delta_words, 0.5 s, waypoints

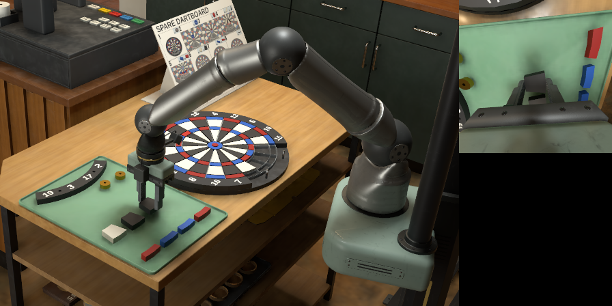R -127 991 1451, 0 100 0, 82 0 -57, 42. Base. Camera 1029, 3 50 86, 100 -7 0

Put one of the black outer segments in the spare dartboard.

R right 57 up 41 away 50 close 10 B500500500
